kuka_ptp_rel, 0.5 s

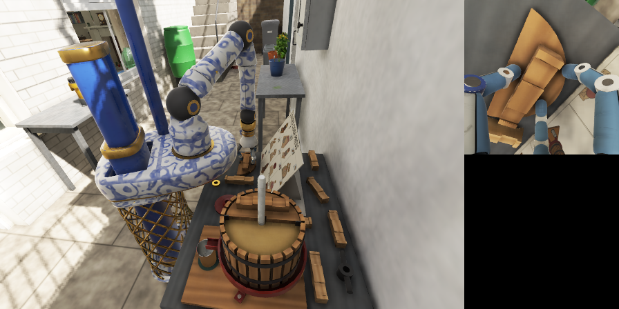R joints -37 56 -1 127 -24 -3 80, 319 190 29, 0 0 -100, 94 -34 0, 61, tips 0 -39 147, 34 19 147, -34 19 147. Torso joints 507. Base. Camera 117 -675 701, 10 80 -58, 98 -18 -8

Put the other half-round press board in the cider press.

PTP_REL {A1 -0.06, A2 -0.02, A3 -0.01, A4 0.05, A5 0.04, A6 -0.03, A7 0.01}
GRIP(33.8)
SET_thumb({thumb_x 0.0, thumb_y 2.5, thumb_z 0.0})
SET_index({index_x -16.5, index_y -9.4, index_z 0.1})
SET_middle({middle_x 15.9, middle_y -9.2, middle_z -0.1})
